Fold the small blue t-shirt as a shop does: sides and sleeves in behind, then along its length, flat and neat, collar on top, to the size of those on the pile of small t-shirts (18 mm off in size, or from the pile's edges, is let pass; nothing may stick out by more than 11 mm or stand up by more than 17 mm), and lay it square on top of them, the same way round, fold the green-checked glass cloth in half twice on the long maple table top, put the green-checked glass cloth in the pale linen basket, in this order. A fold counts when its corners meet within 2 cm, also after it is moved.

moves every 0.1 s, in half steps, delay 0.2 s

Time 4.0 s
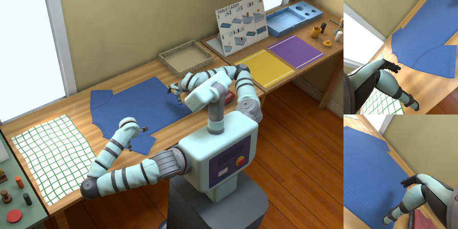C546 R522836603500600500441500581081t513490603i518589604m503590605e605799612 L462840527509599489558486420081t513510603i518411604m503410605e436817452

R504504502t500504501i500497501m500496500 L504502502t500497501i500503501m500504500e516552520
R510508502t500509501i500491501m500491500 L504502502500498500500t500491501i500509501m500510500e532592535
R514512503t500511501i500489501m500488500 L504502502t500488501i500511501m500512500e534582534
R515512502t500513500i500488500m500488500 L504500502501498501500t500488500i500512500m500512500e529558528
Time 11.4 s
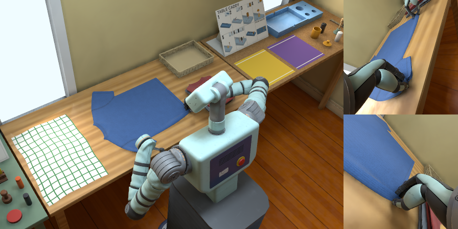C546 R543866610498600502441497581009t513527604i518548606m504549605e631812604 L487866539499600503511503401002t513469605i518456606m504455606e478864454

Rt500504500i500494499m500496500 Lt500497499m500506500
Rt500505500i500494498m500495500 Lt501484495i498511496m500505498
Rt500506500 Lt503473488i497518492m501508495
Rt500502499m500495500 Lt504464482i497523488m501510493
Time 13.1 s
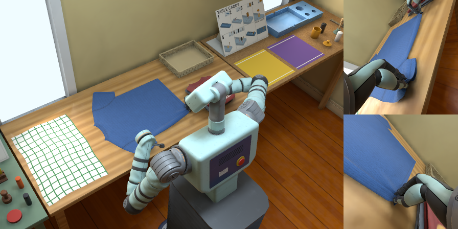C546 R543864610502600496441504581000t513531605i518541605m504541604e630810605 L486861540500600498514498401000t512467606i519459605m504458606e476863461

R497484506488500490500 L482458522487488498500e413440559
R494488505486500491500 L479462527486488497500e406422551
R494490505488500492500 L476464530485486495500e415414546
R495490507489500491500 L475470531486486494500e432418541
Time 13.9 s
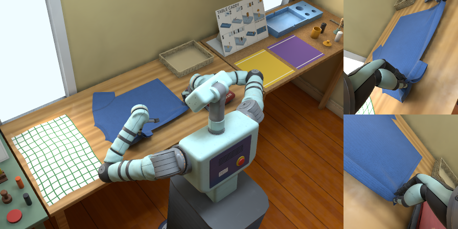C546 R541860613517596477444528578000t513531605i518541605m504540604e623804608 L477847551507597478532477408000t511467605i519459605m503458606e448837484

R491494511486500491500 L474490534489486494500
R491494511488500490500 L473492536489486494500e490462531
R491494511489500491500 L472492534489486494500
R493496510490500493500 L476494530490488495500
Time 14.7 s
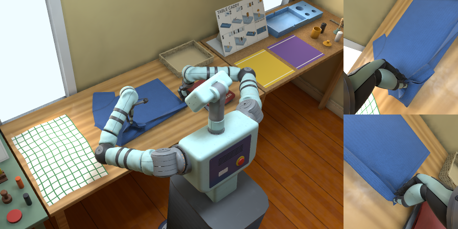C546 R538858618528588461448548571000t513531605i518542605m504540604e613803610 L466844566521591464546458421000t511467605i519459605m503458606e444822497

hold
R501498499 L500498497
hold
hold
hold
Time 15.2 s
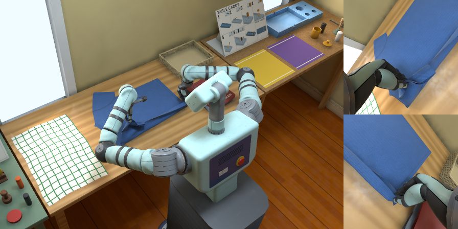C546 R538858618529587460449550570000t513531605i518542605m504540604e612803611 L465844567521591463547458423000t511467605i519459605m503458606e444821499

hold
L500496500
R500496500499500499500 L496498504499498499500
R499498501496500496500 L491500511497496497500
R496500504492500494500 L485504519496492496500
R494500508489500491500 L479508527493490495500e519506529
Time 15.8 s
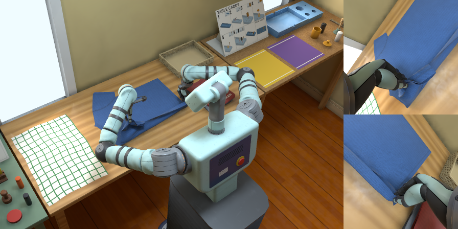C546 R538858618529586459449550570000t513531605i518542605m504540604e611803611 L465844568522590463547457423000t511467605i519459605m503458606e444820499

R493500510488500490500 L475512531492488494500
R493500510488500490500 L473514533492488494500
R493502507486500491500 L475516531493488495500
R493502507486500491500 L476518530493488495500
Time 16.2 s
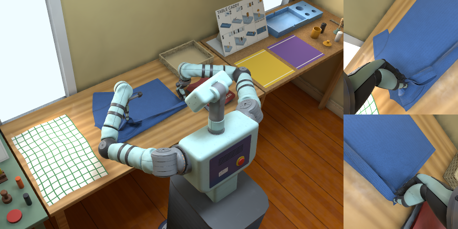C546 R537859620535581452453559565000t513532605i518542605m504540604e606803611 L461846574529587460551451429000t511467605i519459605m503458606e447820505

R494502508488500490500 L475518529493488495500
R494502508488500490500 L476520527495488494500
R494504505488500490500 L479524527495488494500
R494506505488500490500 L479528525495488494500
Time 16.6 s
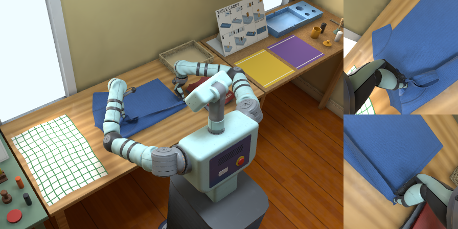C546 R535860622540572444457569558000t512532605i518542605m504540604e599803611 L455851581536583457555444438000t511467605i519459605m503458606e452819512

R495506507488500490500 L481528523495490494500
R497506503489500491500 L484526521496492496500
R499504501492500494500 L490520512497492497500
R500502500494500497500i497480489 L494512505
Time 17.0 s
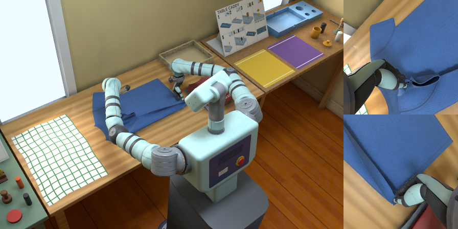C546 R534861624546563437463578551000t512532605i518542605m504540604e590804610 L450857588545578456556437446000t511467605i519459605m503458606e459815521

L497504500500498500500
R500496497
R500496497
hold
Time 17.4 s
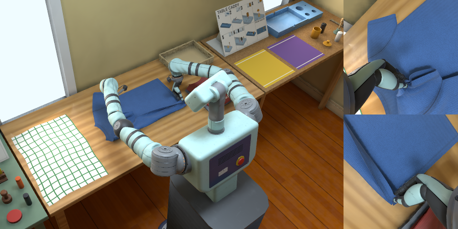C546 R533862625547558434466581547000t513532605i518542605m504540604e587805609 L448861590548576457557435449000t511466605i518460605m503458606e463812526

hold
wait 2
L503494492
R501496499499500499500
hold
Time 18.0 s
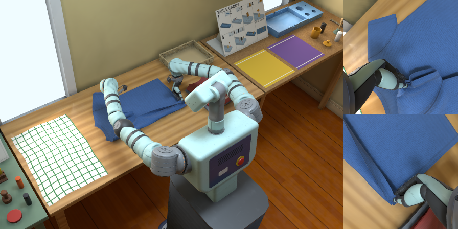C546 R533862625547558434466581547000t513532605i519542605m504540604e587805609 L448861590548576457557436449000t511466605i518460605m503458606e463812526

L503496494
hold
R502496496
hold
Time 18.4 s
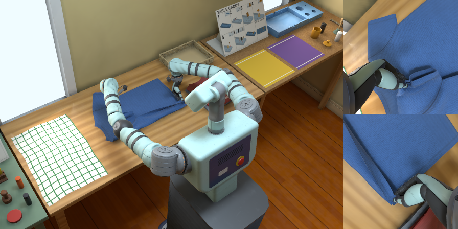C546 R533862625548557433466582546000t513532605i519542605m504540604e586805609 L449861590548576457557436449000t511466605i518460605m503458606e462812525

hold
R500498500 L500498497
R497498503 L499500501
R494498505 L498500504
R495498507 L496500504
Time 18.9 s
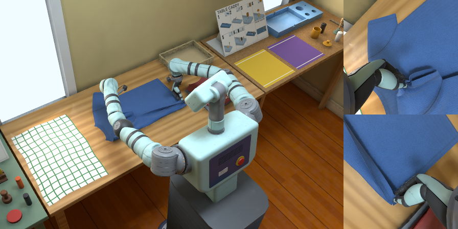C546 R533862625548557433466582546000t513532605i519542605m504540604e586805609 L448861590548576457557436449000t511466605i518460605m503458606e462812525

R497498506 L496500504
R497498503 L499498501
hold
L503496492
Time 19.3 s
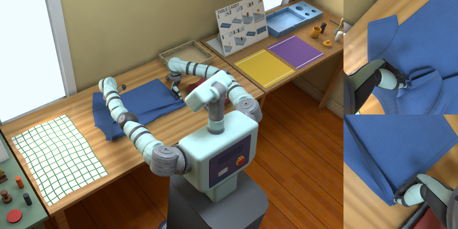C546 R532863627548557433466582546000t513532605i519542605m504540604e583805608 L447862593548576457557435449000t511466605i518460605m503458606e467806530

hold
hold
hold
hold
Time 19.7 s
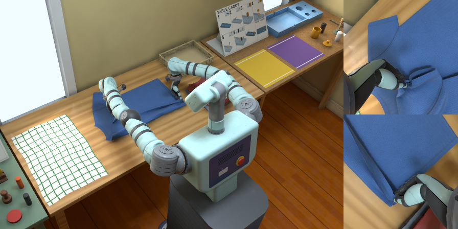C546 R532863627548557433466582546000t513532605i519542605m504540604e582806608 L446862593548576457557436449000t511466605i518460605m503457606e470803532

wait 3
Ri497481490 L503494492501500501500t506467483i496520489m501511494
R500494500t503521490i498489494m500499498 L502494493503500503500t504478490i498511494m500504496
Rt501501498i499507501m500511501 L502494493503500503500t503499498i499492501m500491500
R499494499t500487500i500517500m500518501 L502492493503500503500t502514499i500483501m501487500
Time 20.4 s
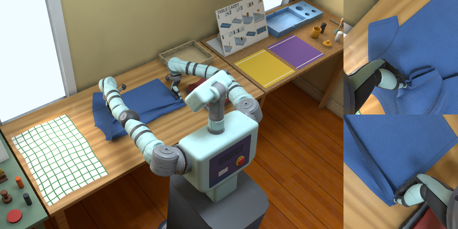C546 R532863627548557433466582546000t512532605i518542605m504540604e582806608 L446862593547577457557436449000t511466605i518460605m502457606e469804532

R499492499t500484500i499517500 L502492496504500504500t503518500i500482501m501484500
R499492499t500485501i499515499m500512501 L502492496504500504500t502517500i500483499
R500492500t500493500i500506499m500507500 L500492494504500504500t501508500i500492499
R500494500t500498500i500502500m500505500 L502492496504500504500t500502500i500498500
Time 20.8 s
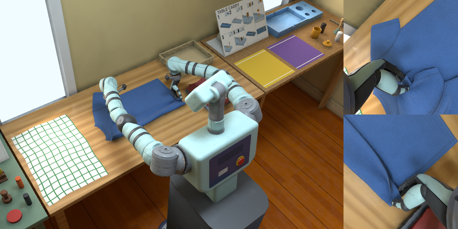C546 R531862628548557433466582546023t513521604i518557606m503556605e581805608 L446861594545579459559439447023t512478605i518444606m503443605e466808529

R500494500m500504500 L502494496503500503500t500499500i500501500
Rt500501500 L502496496
Ri500499500m500503501 L502496496501500501500
hold
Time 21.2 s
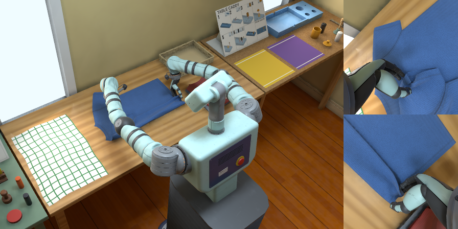C546 R531861628548557434466582546031t513517604i518561605m503561605e580805608 L445861594543581461561442446031t513483605i517439605m503439605e464810527

hold
hold
hold
R494496505504500502500m500501500 L500492497501500501500
R488494514508500506500 L499488499504500504500
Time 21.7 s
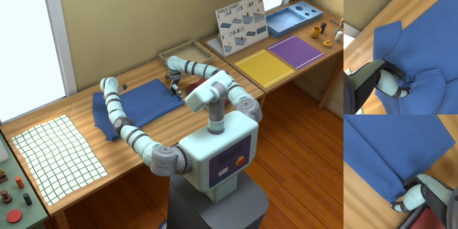C546 R531861628548557434466582546030t513518604i518561605m503562605e580805608 L445861594542582461561443445030t513482604i517440605m503439605e463810527

R482492522512500510500 L496482501507502507500
R478492529516500512500 L494480505509502510500
R479488527522500515500m500499500 L491478508511502512500
R482486522525500518500 L490478509514504512500
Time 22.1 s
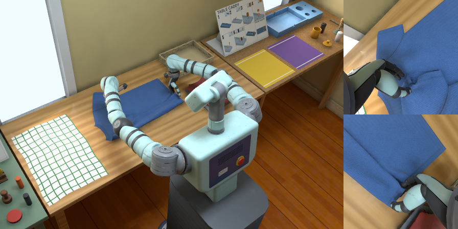C546 R527861633545564438462576552031t513518604i518561605m503562605e579804607 L444859596538585464563447443030t513482604i517440605m503439605e462810526

R487484518525500518500 L490480509515504513500
R488482514525500518500m500499500 L488484511514502515500
R490482509526500519500 L487486512514502515500
R491482508526500519500 L490488512514502515500
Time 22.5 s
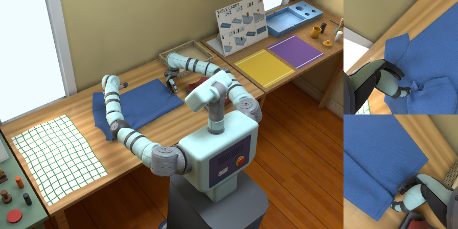C546 R523859639536580451453560565030t513518604i518561605m503561605e582803609 L441855599529592472566460437030t513482604i517440605m503439605e459811523

R491484508523500519500 L490490512514502515500
R491486508523500519500 L487492512515502513500
R491488508525500518500 L487492512515502513500
R493488507525500518500 L487492512514502515500
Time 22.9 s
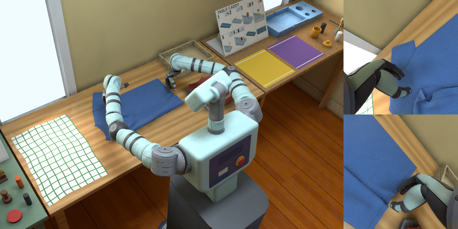C546 R520856642523592468446540574030t513518604i518561605m504561605e591802611 L438854603518597481569474432030t513482604i517440605m503439605e458812521

R493490507525500518500 L488492514514502515500
R493490504523500519500 L488494514515500513500
R494490503522500518500 L488496511514500512500
R496492501518500513500 L491496508509502510500
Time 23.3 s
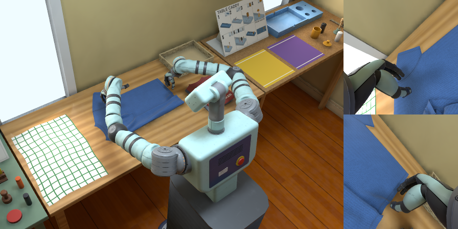C546 R518855645510599486442517580030t513518604i518561605m504561605e598803611 L434853607508599492570489429030t513482604i517440605m503439605e457813520

R497496500514500509500 L494496505508502509500
R499496499510500507500 L496496504507500505500
hold
L501496499501500501500
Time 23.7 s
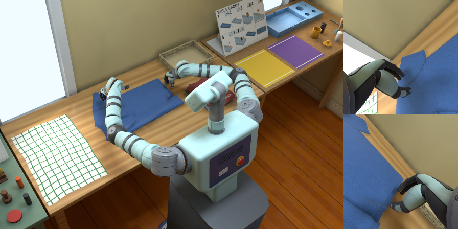C546 R516854646501600499441501581030t513518604i518561605m504561605e603805611 L432853610500600499570499428030t513482604i517440605m503439605e456814519

hold
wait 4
L500498497
hold
hold
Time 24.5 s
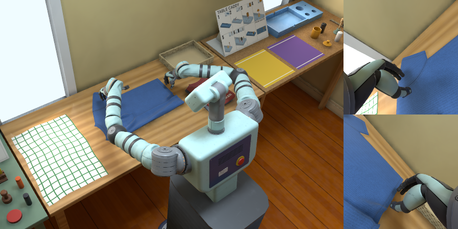C546 R516854646500600500441500581030t513518604i518561605m504561605e604805611 L432853610500600500570500428030t513482604i517440605m503439605e456815519

hold
B504500500
B514500500
B527500500
R494504505 B538500500
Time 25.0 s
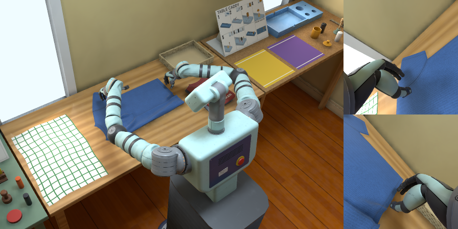C546 R516854646500600500441500581030t513518604i518561605m504561605e603805611 L431852610499600500570500428030t513482604i517440605m503439605e456815519

B544500499
B544500499
B537500500
B524500500
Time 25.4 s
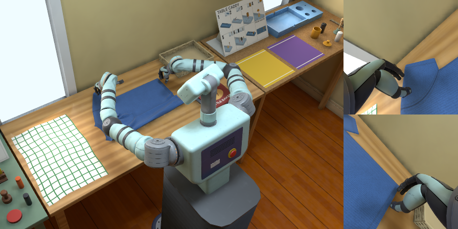C546 R507854659500600500441500581030t513518604i518561605m504561605e594805624 L422853623500600500570500428030t513482604i517440605m503439605e447814532

B510500500
hold
hold
hold
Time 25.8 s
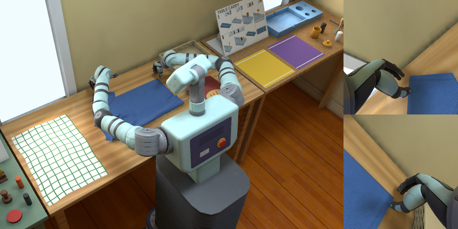C546 R500854669500600500442500581030t513518604i518561605m504561605e589805633 L415853633500600499570500428030t513482604i517440605m503439605e439815540

hold
hold
hold
hold
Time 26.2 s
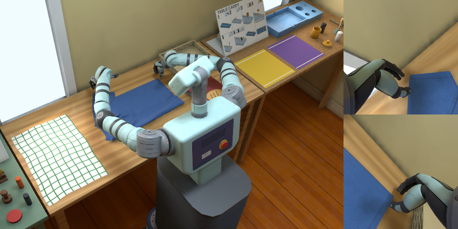C546 R501854668500600500441500581030t513518604i518561605m504561605e588805633 L416853632500600500570500428030t513482604i517440605m503439605e440814541

hold
hold
R499502499 L499502501
R497508500 L495508507
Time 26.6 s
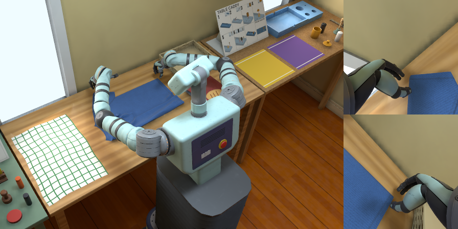C546 R501854668500600500441500581030t513518604i518561605m504561605e588805633 L416853632500600500570500428030t513482604i517440605m503439605e440815541

R497512503 L494512508
R497516503501500501500 L493516510501500501500
R496520501 L494520511
R497520500503500500500 L494522508
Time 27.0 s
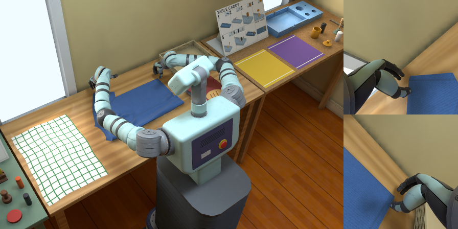C546 R500856668500600500441500581030t513518604i518561605m504561605e587806633 L415855634500600500570500428030t513482604i517440605m503439605e442814543

R499520501 L497522503503500500500
R499522499 L499522501
R500520497 L501524499501500501500
R500518497501500501500 L502522496
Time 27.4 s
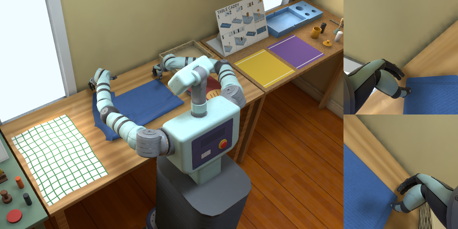C546 R499861669499600501442499581030t513518604i518561605m504561605e586809632 L413860637499600501570501428030t513482604i517440605m503439605e445814546

R500514497 L500516494501500501500
R500508497 L502510496
R500502497 L503504494
hold
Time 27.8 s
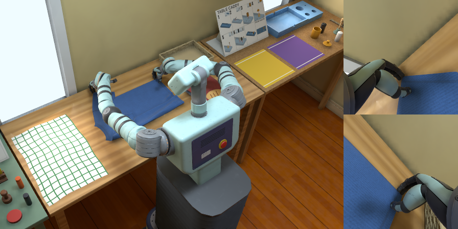C546 R499866669499600501441498581030t513518604i518561605m504561605e586812631 L413866637498600501569502428030t513482604i517440605m503439605e448815547

Rt500499500
hold
Rt500502500i500497500m500497500 Lt500499500i500502500m500503500
R503500497t500504500i500495500m500495500 L503502494t500496500i500504500m500505500
R503500494i500495500m500495500 L505502493m500505500
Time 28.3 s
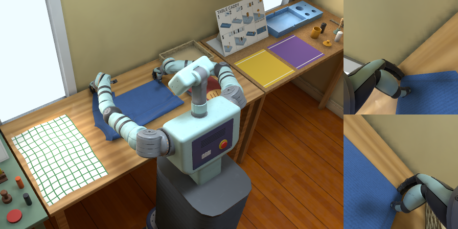C546 R499866669499600501442498581029t513519604i518561605m504561605e585812631 L413866637498600502569502428029t513481604i517440605m503439605e448815547

R503500494t500504500i500495500m500495500 L505502490i500504500m500505500
R503500494t500503500i500495500m500495500 L506502492t500497500i500504500m500505500
R503500494t500503500i500495500m500495500 L505502493t500497500i500504500m500505500
R505500493t500503501i500494500m500495500 L503500492i500504500m500505500
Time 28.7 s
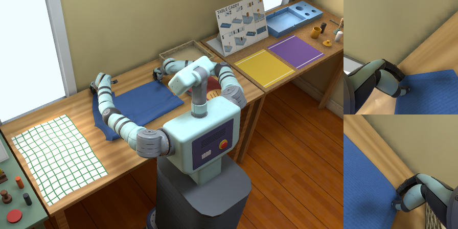C546 R500866669499600501441498581021t513522604i518555605m504555605e586812631 L414866636498600502569502428021t513477604i517444605m503444605e447816546

R505500493i500494500m500495500 L505500490t500498501i500504500m500505500
R505500493t500503501i500494500m500495500 L506500492t500498501i500505500m500505500
R505500493t500504500i500494500m500495500 L506500492t500498501i500505500m500506500
R505500493t500505500i500494499m500495500 L506500492t500498501i500505500m500506500
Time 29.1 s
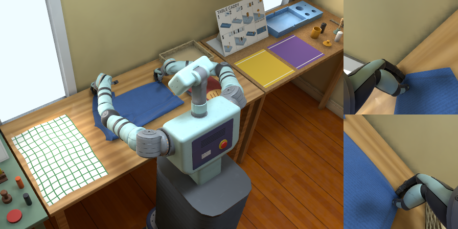C546 R500866668499600502441498581010t513527604i518549606m504549605e587812631 L415866635498600502569502428011t513473604i517448605m503450605e446818544

R505500493t500505500i500493498m500494500 L506500492t500497501i500505500m500506500
R505500493t500505500i500494498m500494499 L503502492t500497501i500506500m500506500
Rt500506499m500494499 Lt500496500i500506499m500506499
Rm500497498 L503502494t500495500i500508498
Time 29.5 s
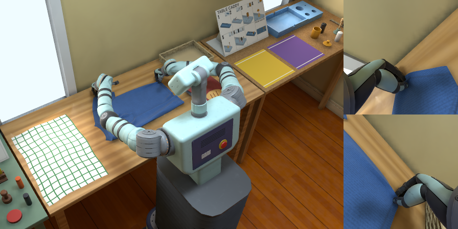C546 R501866667499600502441498581001t513531605i518544606m503544606e588812631 L416866635498600502569503428000t513468604i518453606m503456606e444819543

Rt501512496i499492497m500495497 L502502496t500494500
Rt502517494i498488496m501494497 Lt501493498m501505498
Rm501494497 Lt501486495i499511496m501508496
Lt502480493i498515494m502509495
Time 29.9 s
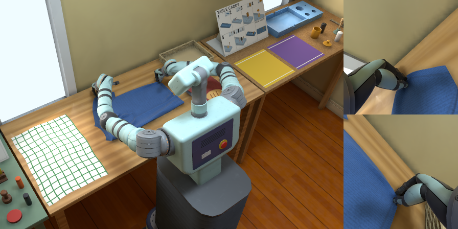C546 R501866666499600502441498581000t513531605i519544606m503542606e588812631 L416866634498600502569503428000t513467606i518455606m502458607e444819542

hold
hold
hold
hold
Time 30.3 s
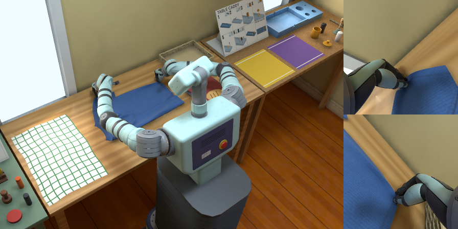C546 R502866666499600502441498581000t513532605i518543606m504542606e588812631 L416866634498600502569503428000t513466606i517456606m505458607e444819542

R503498497 L502496496
R503496497501500501500 L503488494501502501500
R502492496504500502500i499488495 L505476493503502503500
R502486496506500503500 L506466489
R504482496507500505500m500494497 L508460485503502503500
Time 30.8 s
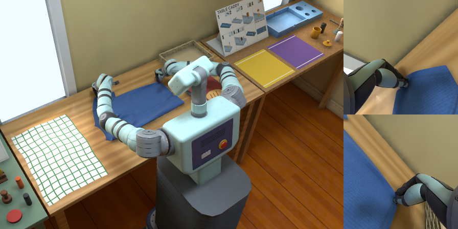C546 R502866666498600502441497581000t513532605i518543606m504542606e589812631 L416865634498600502569503428000t514467606i516457606m506458607e443819542

R506482495505500506500t501517494m500493497 L512456484506502503500
R505482493508500506500 L515456478507502505500
R505484493511500509500 L520458471507504507500e473502468
R507484490511500509500t500518493 L523460466508506509500
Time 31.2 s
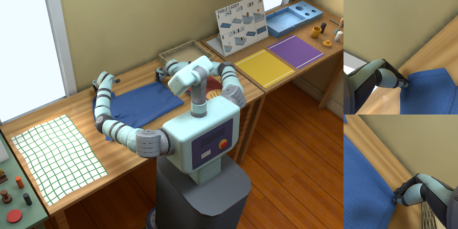C546 R502863666495600506442492581000t514532605i520542606m503541605e592812631 L417857632495600505568507427000t514467606i516457605m506459607e439820537

R509486489512500508500i496488495 L526462463510506507500
R509488489512500508500 L529470460510506507500
R509490486511500509500 L530478459510506507500
R511492485512500510500 L532482457510504507500
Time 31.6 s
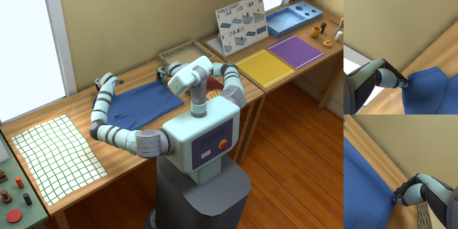C546 R503860665489598515442482580000t514532605i520543606m503540605e596812631 L422849625490599512565516425000t514467606i516458605m506459607e433822528

R511492485514500509500 L532484457510504507500
R512494484512500508500e519506494 L533486456510506507500
R513494482512500510500 L532488455508504509500
R515494481512500510500 L534492455510504507500
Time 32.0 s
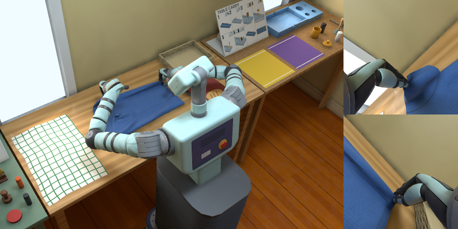C546 R505859662483595524444470577000t514532605i519542606m503540605e601815629 L429845617484597520560526425000t514467606i516458605m506459607e430826519

R515496481512500508500 L534494455510506507500
R513498482512500508500 L533498456510506507500
R512498484511500509500 L530502456510506507500e496514463
R512500484510500507500 L530506456508506506500e496512463
